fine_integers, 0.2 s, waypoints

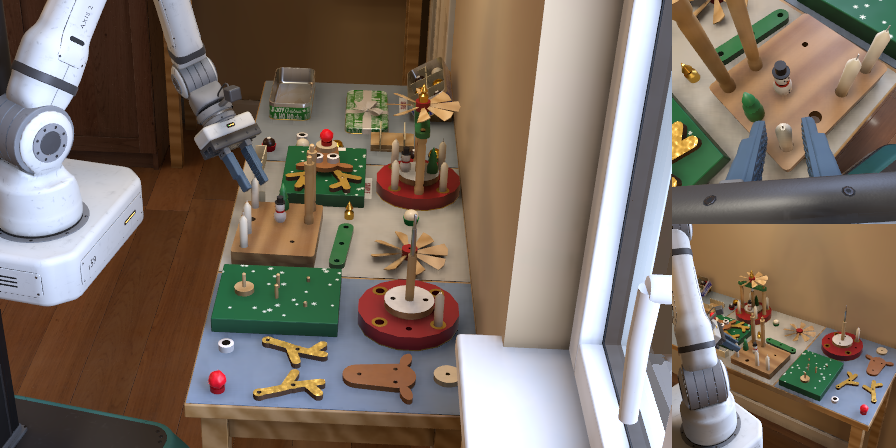R 360 242 78, 62 -37 -70, -50 -86 1, 30. Camera 940 -1465 1052, -21 84 -51, 97 25 2
35957,24169,7820,26225,-7066,11064,2988

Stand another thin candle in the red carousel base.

36445,23883,7020,26295,-6994,11198,2988
